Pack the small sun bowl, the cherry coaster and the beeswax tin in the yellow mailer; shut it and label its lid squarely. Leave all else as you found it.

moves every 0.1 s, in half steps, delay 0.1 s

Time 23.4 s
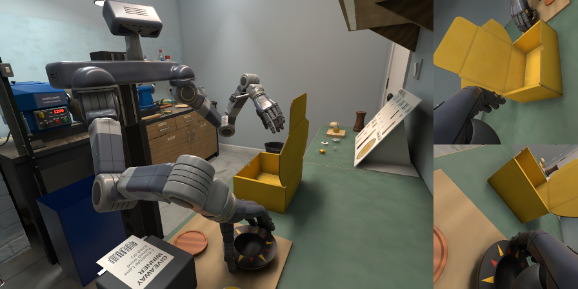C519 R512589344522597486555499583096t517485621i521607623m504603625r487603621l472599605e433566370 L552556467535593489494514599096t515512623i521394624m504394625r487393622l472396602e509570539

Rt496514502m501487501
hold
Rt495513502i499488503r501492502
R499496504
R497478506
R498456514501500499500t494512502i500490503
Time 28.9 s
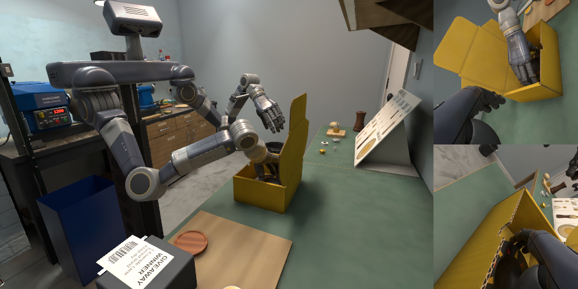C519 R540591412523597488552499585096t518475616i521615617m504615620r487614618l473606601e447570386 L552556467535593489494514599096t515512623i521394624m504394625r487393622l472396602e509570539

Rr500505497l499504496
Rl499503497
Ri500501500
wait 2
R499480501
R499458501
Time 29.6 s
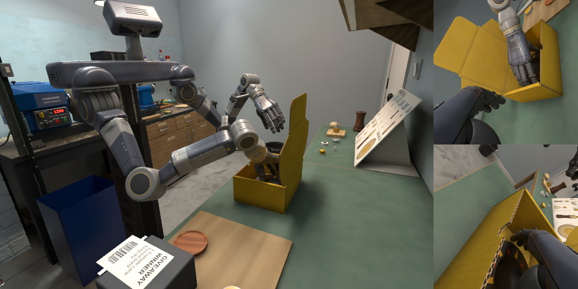C519 R540591412523597488552499585096t515474615i521620616m504620616r487620613l472614595e447570386 L552557467535593489494514599096t515512623i521394624m504394625r487393622l472396602e509570539

R499436499
R496422496
R486418489500502500500
R471426478499506499500
R449454455499512499500
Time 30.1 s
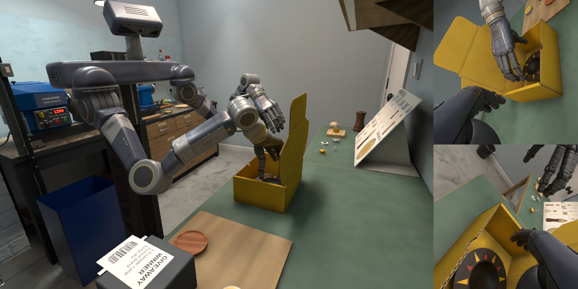C519 R540576412523597488552499585096t515474615i521620616m504620616r487620613l472614595e452563383 L553557467535593489494514599096t515512623i521394624m504394625r487393622l472396602e509570539

R431484437499516499500
R422498431499518499500e437530473
R422500431496518499500
R422500431496516499500
R422500431499516499500
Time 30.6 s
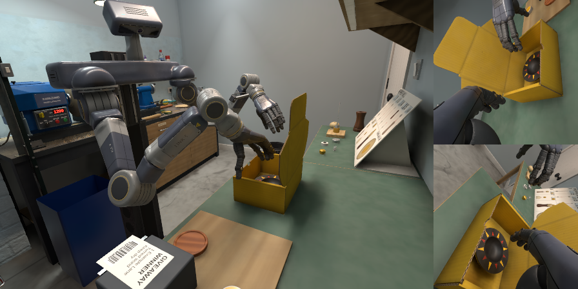C519 R523567397523596483563499577096t515474615i521620616m504620616r487620613l472614595e439568376 L552557467535593489494514599096t515512623i521394624m504394625r487393622l472396602e509570539

R422502431497518500500
R425504431496518499500
R425510431496518499500
R423518432497518500500
R428522434499516499500
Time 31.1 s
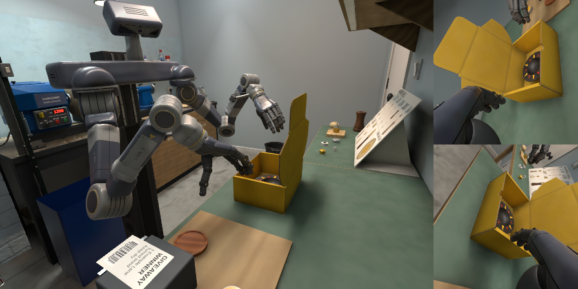C519 R500569375521595476577500564096t515474615i521620616m504620616r487620613l472614595e422576376 L552556467535593489494514599096t515512623i521394624m504394625r487393622l472396602e509570539

R432526435499514499500
R442532439497512500500
R455534443497508500500
R471532455
R481526468
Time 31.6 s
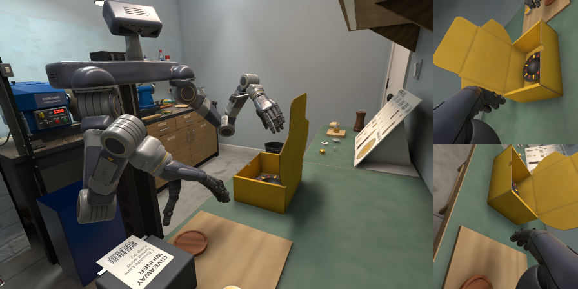C519 R483577357519594472584499554096t515474615i521620616m504620616r487620613l472614595e410583383 L552556467535593489494514599096t515512623i521394624m504394625r487393622l472396602e509570539

R491512483
R496502496
R499498501
hold
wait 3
R500498503
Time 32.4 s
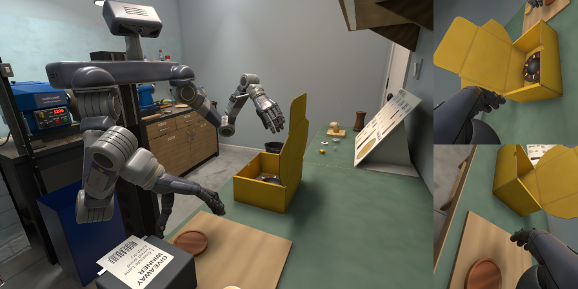C519 R481580353519594471584500554096t515474615i521620616m504620616r487620613l472614595e408584384 L552556467535593489494514599096t515512623i521394624m504394625r487393622l472396602e510570539

hold
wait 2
Ri500499500m500498501
Rt500503502i498496502m500488503r500492503l499503498
Rt500507505i496492505m501446493r500457503l501481510
Rt499511507i495489507m502431471r501427478l504443506
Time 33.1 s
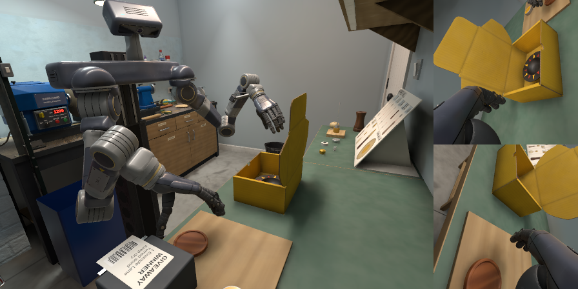C519 R481580353519594471584500554096t515476616i520617617m504611619r487614616l472614595e408584384 L552556467535593489494514599096t515512623i521394624m504394625r487393622l472396602e510570539

Rt502510505i496490505m502446458r502435453l507428479
Rt500507503m502477470l505450455
Rr501493475l503482464
Rm500498493r501499491
Rr501500495
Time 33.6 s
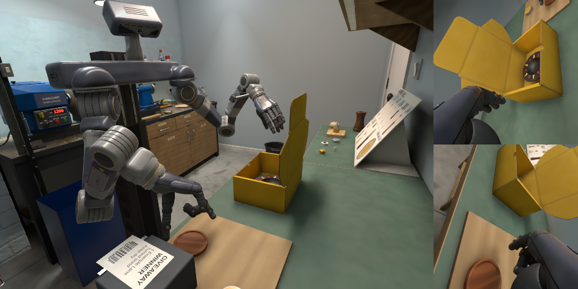C519 R481580353519594471584500554073t515487623i515606623m506544579r489540569l479538564e408584384 L552556467535593489494514599096t515512623i521394624m504394625r487393622l472396602e510570539

Rl501500498
hold
Rl500500498
hold
Rl500500499
Rl500500499
hold
R496504499t500503501i500497501l500501499
R494512494
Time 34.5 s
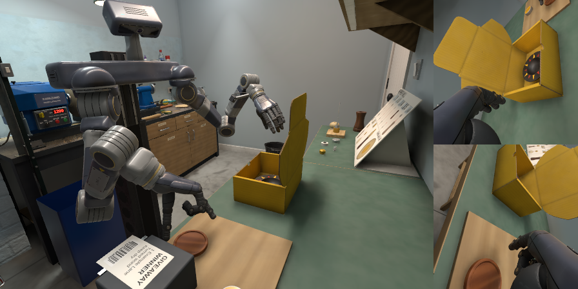C519 R481580353519594471584500554072t515488623i515606623m506543574r490540566l479538560e408584384 L552556467535593489494514599096t515512623i521394624m504394625r487393622l472396602e510570539

R494518492i500498501
R494520494
R496522496
R497520497
R497518500e490504507
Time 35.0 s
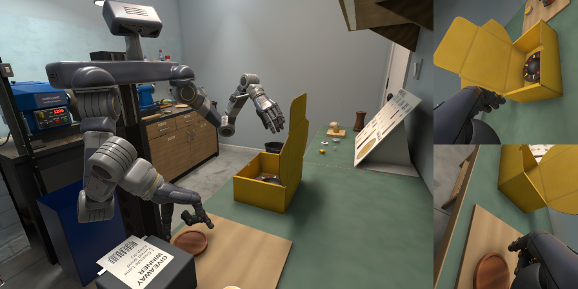C519 R480586351519594471584500554068t515490624i515603624m506543574r490540566l479539560e407585386 L552556467535593489494514599096t515512623i521394624m504394625r487393622l472396602e510570539

R499518501
R499512501
R499506501
hold
hold
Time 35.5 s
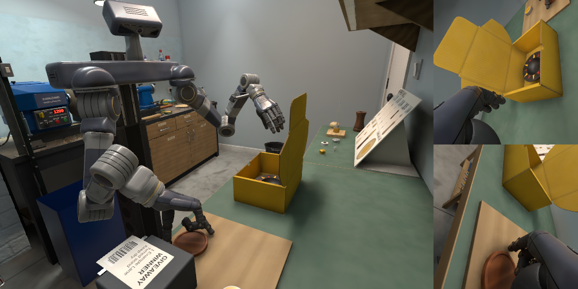C519 R480589351519594471584500554068t515490624i515603624m506543574r490540566l479539560e406586389 L552556467535593489494514599096t515512623i521394624m504394625r487393622l472396602e509570539

hold
Rt500505501i500495501
hold
Rt500505500i500494500
Rt500504500i500495500
Rt500504500i500495500
Rt500505500i500494500
Rt500505500
Rt500505500i500495500
Rt500502500
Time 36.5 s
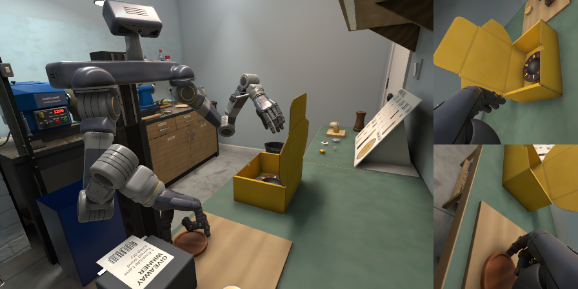C519 R480589351519594471584500554053t514499624i515592625m506543574r490540566l479539560e406586388 L552556467535593489494514599096t515512623i521394624m504394625r487393622l472396602e509570539

Rt501509501i501490501m500500498r500501498l500500499
Rt501516501i501484501m501500497r500500497l501500497
Rt501519501i501481500m501500497r500500497
R497500500t501519500m500500497r500500497l501501497
Rm500500497r500500497
Rm500500497r500500497l500500498
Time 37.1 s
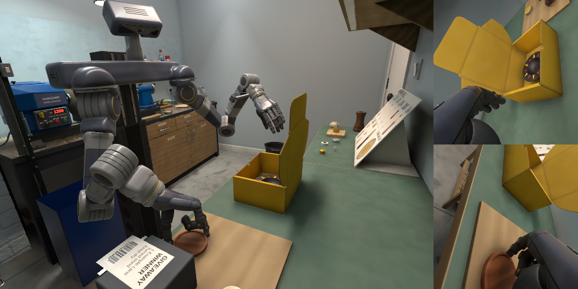C519 R480589351519594471584500554051t514501625i514590625m507543571r490540562l479540557e406586388 L552556467535593489494514599096t515512623i521394624m504394625r487393622l472396602e509570539

Rm500500497r500500497l500500498
hold
R502494504m500500497r500501497l500501498
R506482514
R513468527
R524458539500498500500m500501498r499501499l500501498
R537454549500494500500
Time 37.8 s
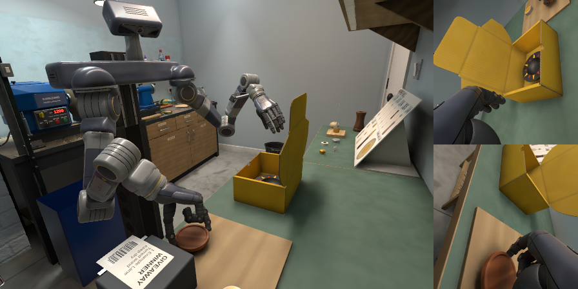C519 R482586354519594471584500554050t514501624i514590625m506544565r490541557l479541552e407586387 L552556467535593489494514599096t515512623i521394624m504394625r487393622l472396602e510570539

R548458557500490500500
R558460561500486500500m500501499r500502499
R562462562500486500500
R564462564501486499500
R564462564501484499500
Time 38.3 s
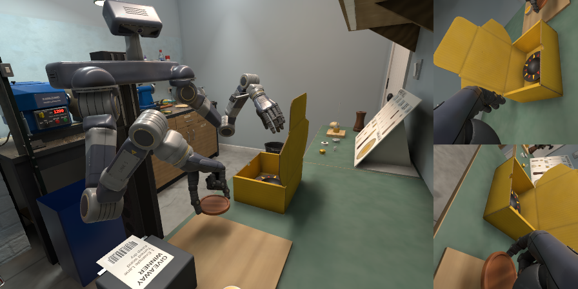C519 R494575368521594473579500561051t514501624i514590625m506545563r490543556l478542551e417580379 L552556467535593489494514599096t515512623i521394624m504394625r487393622l472396602e510570539

R564462564500484500500
R564464564499486499500
R567470564500486497500
R568478565501484499500
R567486566501484499500e557466504
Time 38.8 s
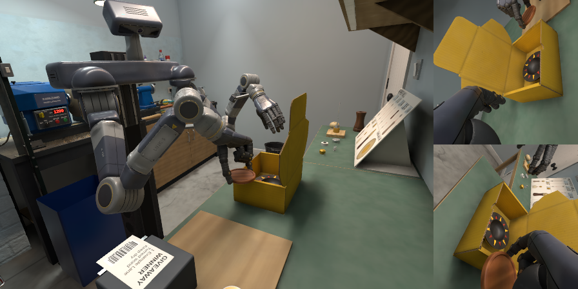C519 R515565388525594476568500573051t514501624i514590625m506545563r490543556l478542551e434570375 L552556467535593489494514599096t515512623i521394624m504394625r487393622l472396602e509570539

R567496566501484499500
R567506566500484497500
R564514564500484497500
R555518555499488499500
R539516540500492500500
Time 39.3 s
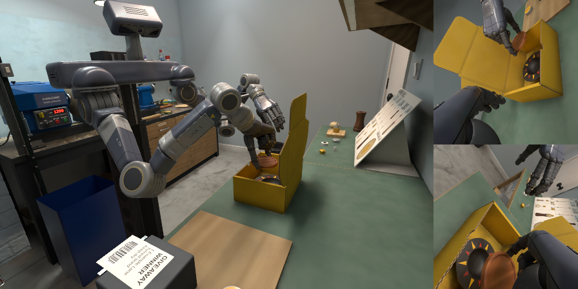C519 R534565406528594481556500583051t514501624i514590625m506545563r490543556l478542551e450562379 L552557467535593489494514599096t515512623i521394624m504394625r487393622l472396602e509570539

R523510522501494499500
R506504508
R497500500
hold
hold
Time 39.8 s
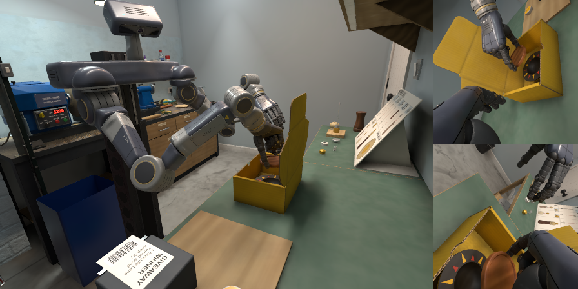C519 R541568412529594482552500585051t514501624i514590625m506545563r490543556l478542551e454561382 L552556467535593489494514599096t515512623i521394624m504394625r487393622l472396602e509570539

hold
hold
hold
R497498497
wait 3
R497514500
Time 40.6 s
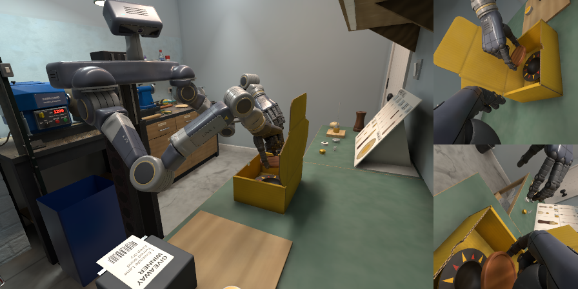C519 R541568412529594483552500585051t514501624i514590625m506545563r490543556l478542551e454561382 L553557467535593489494514599096t515512623i521394624m504394625r487393622l472396602e509570539

R497530500
R497546500
R497556500
R496550499
R497538500
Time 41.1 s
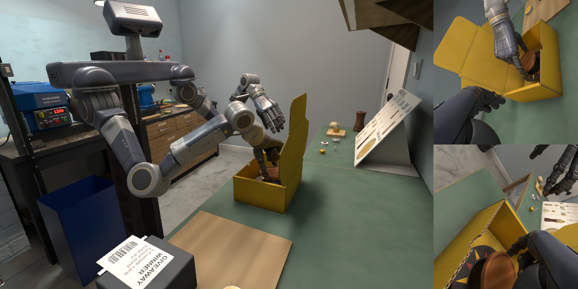C519 R541579412529594482552500585051t514501624i514590625m506545563r490543556l478542551e450566384 L553557467535593489494514599096t515512623i521394624m504394625r487393622l472396602e509570539

R497526500
R497518500
R497508500
hold
hold
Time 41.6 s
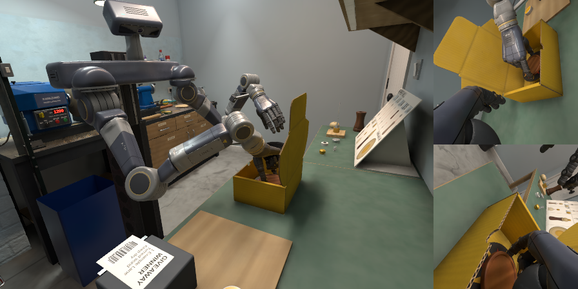C519 R541585412529594483552500585051t514501624i514590625m506545563r490543556l478542551e447570385 L553557467535593489494514599096t515512623i521394624m504394625r487393622l472396602e509570539

Rt500509500i501491500
Rt499500500i500499500
Rt500499500i500502500
Rt500498500i500503500
Rt501497500i500504500
Rt500493500i500508500m500499503r500499502l500499501
Rt500495500m500499506r500496504l501497503
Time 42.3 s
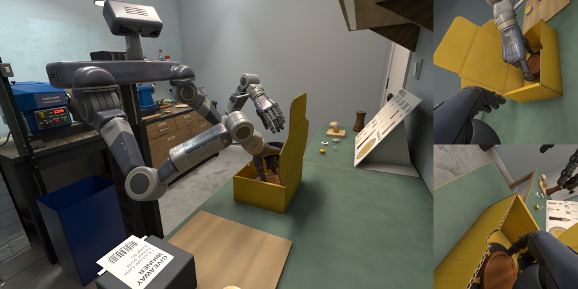C519 R541585412529594483552500585058t515497624i515595625m506545563r490543556l478542551e447570385 L552557467535593489494514599096t515512623i521394624m504394625r487393622l472396602e509570539

Rt500497500r500499505l500499504
Rm500500506r500499503l500499503
Rt501500500m500500505r500501504l500501504
Rm500499505l501499504
Rr500501503l501499504
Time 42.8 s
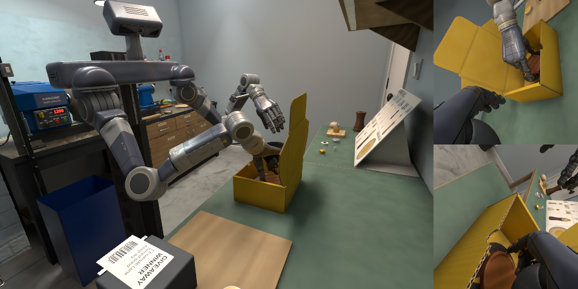C519 R541585412529594483552500585065t515493624i515600625m506544571r490541561l478540555e448570385 L553557467535593489494514599096t515512623i521394624m504394625r487393622l472396602e509570539

Rr500500502
hold
Rr500499501
R499488499r500499501
R497470500
R496446499
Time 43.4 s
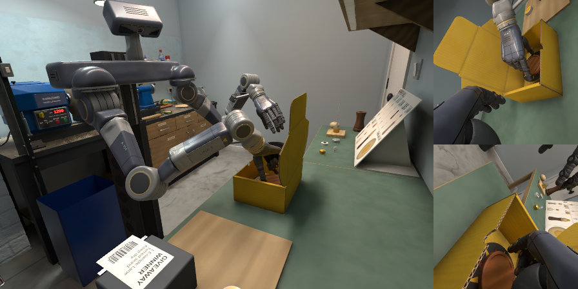C519 R541583412529594482552500585064t515493624i515600625m506543574r490541565l479539559e448569385 L553557467535593489494514599096t515512623i521394624m504394625r487393622l472396602e509570539

R493426493e522462480
R482426475500502500500
R463444446500506500500
R449462423500508500500
R441474414500508500500
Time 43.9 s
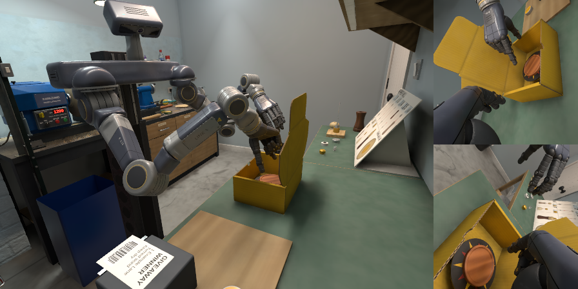C519 R535566403529594481555500584064t515493624i515600625m506543574r490540566l479539559e450563379 L553557467535593489494514599096t515512623i521394624m504394625r487393622l472396602e509570539

R440480412500508500500
R443484412500508500500
R447488411500508500500
R450492408499510501500
R453498405499510501500e460494473
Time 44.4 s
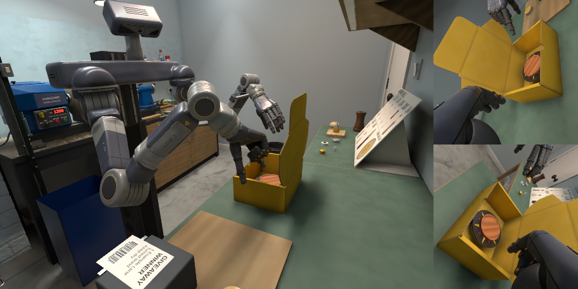C519 R521562381528594480561499579064t515493624i515600625m506543574r490540566l479539559e438564372 L552556467535593489494514599096t515512623i521394624m504394625r487393622l472396602e509570539

R457506403500508500500
R464514402500508500500
R469520402499510501500
R472524402499510501500
R474528403500508500500
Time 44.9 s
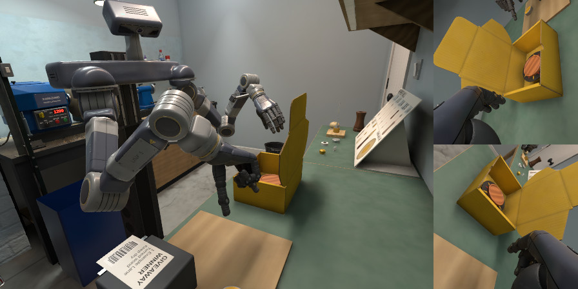C519 R510565351525594477568500573064t515493624i515600625m506543574r490540566l479539559e428563366 L552556467535593489494514599096t515512623i521394624m504394625r487393622l472396602e509570539

R475528404500508500500
R477528403500510500500
R477530403499510499500
R477532406497508500500
R483534428497506500500
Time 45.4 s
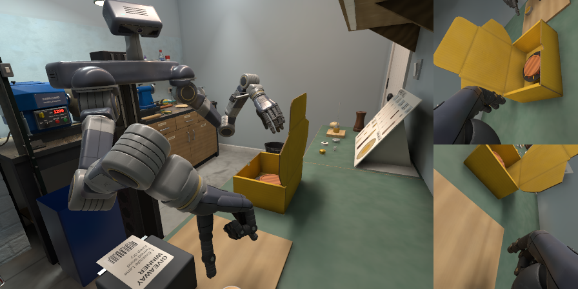C519 R503574323523594475574499567064t515493624i515600625m506543574r490540566l479539559e425559362 L552556467535593489494514599096t515512623i521394624m504394625r487393622l472396602e509570539

R489538462499504499500
R495530487
R499512499
hold
hold
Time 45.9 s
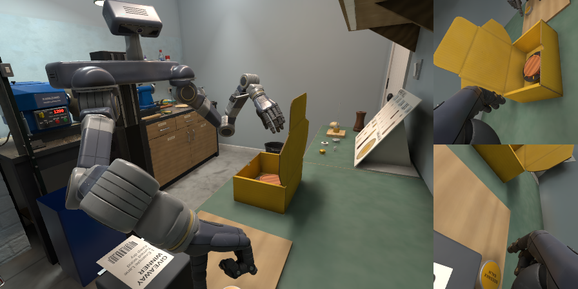C519 R501581315523594474576499566064t515493624i515600625m506543574r490540566l479539559e424558361 L552556467535593489494514599096t515512623i521394624m504394625r487393622l472396602e509570539

hold
hold
hold
R499498504
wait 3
R499510501t500509500i501493500
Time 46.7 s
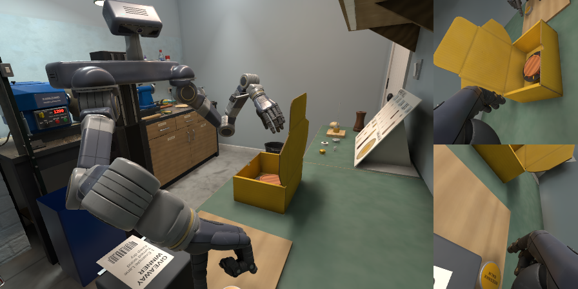C519 R501581315523594474576500566064t515493624i515600625m506543574r490540566l479539559e424558361 L552556467535593489494514599096t515512623i521394624m504394625r487393622l472396602e509570539

R499520501t500511500i501489500
R499522501t500502500i500497500
R499522501t500508501i500494501m500500499r500500499l500500499
R499520501t500503500i500499500m500501500r500500501l500501500
R499516501t500510500i500491500m500500499r500500499l500501499
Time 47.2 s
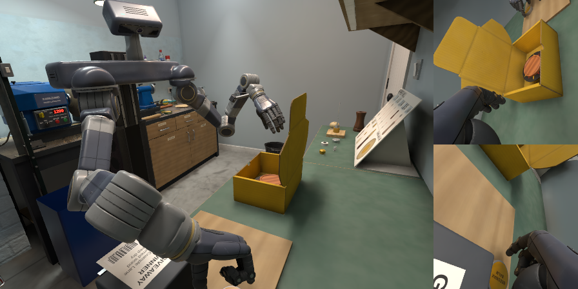C519 R501586315523594474576500565052t515501625i515592626m506543574r490540565l479539559e424560362 L552556467535593489494514599096t515512623i521394624m504394625r487393622l472396602e509570539

R499508501t500513500i500487500m500500497r500500497l501500497
Rt500498499i500501499m500500501r500500501l500500501e496498496
Ri500506499r500500502
R497498500l500500502
Rt500497500
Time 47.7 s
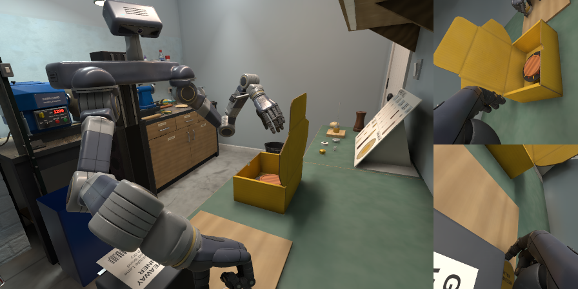C519 R501589315523594474576500565039t515510625i515584626m506543573r490540565l479539558e423561362 L552557467535593489494514599096t515512623i521394624m504394625r487393622l472396602e510570539

Rt500507500i500495500
hold
Rt500506500i500494500
Rt500504500i500495500
Rt500504500i500495500
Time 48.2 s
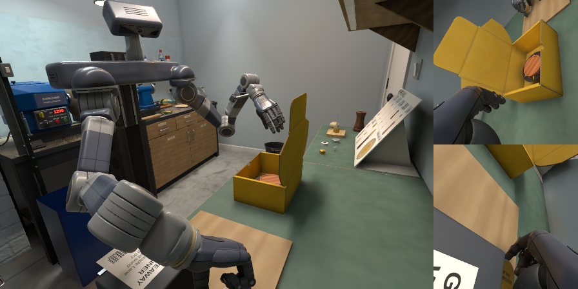C519 R501589315523594474576500566038t515511624i515584625m506544574r490540566l479539560e423561362 L552556467535593489494514599096t515512623i521394624m504394625r487393622l472396602e510570539

Ri500495500
Rt500503500i500495500
Rt500500501i500499500
Rt500507500i500494500m500500499r500500499l500500499
Rt501514498i501487498m500500497r500500497l500500497
Rt501518497i501483497l501500497
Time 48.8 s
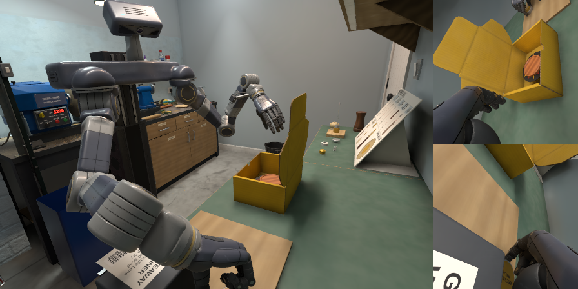C519 R501589315523594474576500566032t515514625i515578625m506544574r490540566l479539559e423561362 L552556467535593489494514599096t515512623i521394624m504394625r487393622l472396602e510570539

Ri502484497m500500497r500500497
Rt501519497i502482497m500500497r500500497l501501498
Rm500500497r500500497l501500498
Rm500500497r500500497l500500498
R499492504m500500497r500500497l500500498
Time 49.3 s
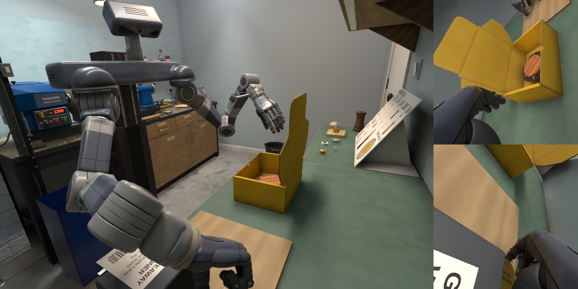C519 R501589315523594474576500566029t515516624i515577625m506544569r490540561l479540555e423561362 L552556467535593489494514599096t515512623i521394624m504394625r487393622l472396602e510570539

R499476507
R502460516m500500497r500501497l500501498
R509450542500498500500
R517452572500494500500
R523460589500492500500m500501498r499501499l500501499
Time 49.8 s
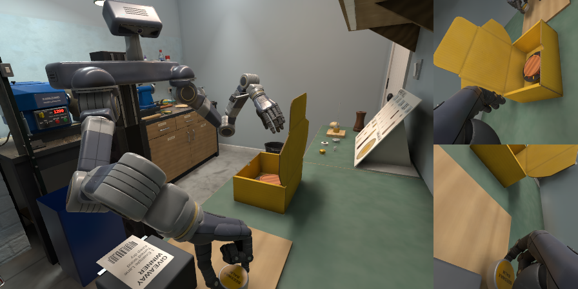C519 R503580322523594474575500566029t515516625i515577625m506544565r491541557l479541552e423560362 L552556466535593489494514599096t515512623i521394624m504394625r487393622l472396602e510570539

R526468597501492501500
R526470600501490501500
R525470598500490500500r500502499
R523470597500492500500e516506512
R525470598500492500500e519502509
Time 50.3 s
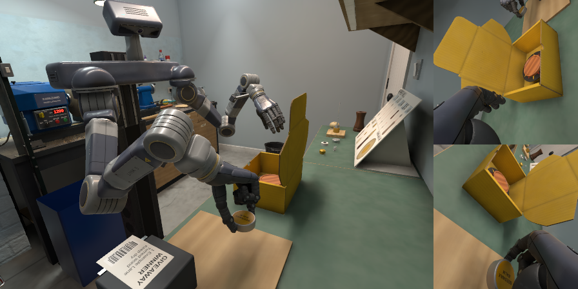C519 R511571349525594476569500572030t515516625i515577625m506545563r490543556l478542551e427565367 L552556467535593489494514599096t515512623i521394624m504394625r487393622l472396602e510570539

R525470598501492499500
R526470597503490500500
R526472597501490501500
R529476597500492500500
R536484595500492500500
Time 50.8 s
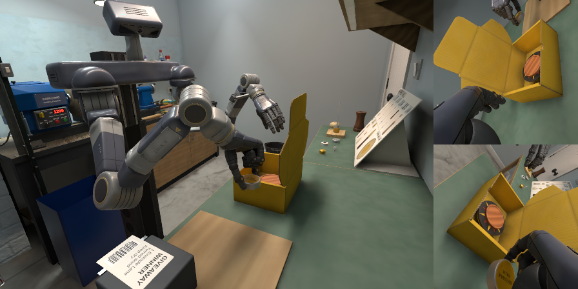C519 R517564373526594479563500577030t515516625i515577625m506545563r490543556l478542551e434565370 L552556467535593489494514599096t515512623i521394624m504394625r487393622l472396602e510570539

R542492595501490499500
R547500592501490499500
R553508586500492500500
R556516581500492500500
R553520572500492497500e536488526
